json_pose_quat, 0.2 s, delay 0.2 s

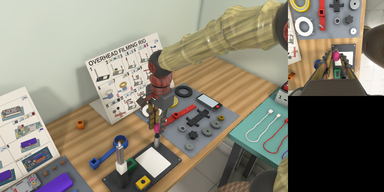R 463 -21 124, 1 0 -100, -100 -1 -1, 28. Base. Camera 32 440 795, 57 -52 -64, -67 -74 0
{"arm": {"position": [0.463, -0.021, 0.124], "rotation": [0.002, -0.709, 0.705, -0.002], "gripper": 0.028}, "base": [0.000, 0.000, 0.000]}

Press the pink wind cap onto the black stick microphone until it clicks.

{"arm": {"position": [0.463, -0.021, 0.123], "rotation": [0.003, -0.709, 0.705, -0.003], "gripper": 0.041}}
